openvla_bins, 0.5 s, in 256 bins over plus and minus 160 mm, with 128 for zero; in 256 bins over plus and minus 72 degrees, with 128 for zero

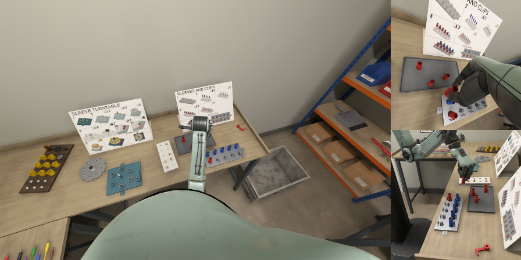R 34 63 879, -5 74 67, 34 -62 71, 6, tips 19 38 149, 21 72 151, 8 54 76, -14 51 67. Base. Head -17 52. Camera 884, 0 -62 -79

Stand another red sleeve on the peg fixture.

181 153 120 133 185 187 0 128 128 128 128 128 128 128 128 128 128 128 128 128 128 128 128 128
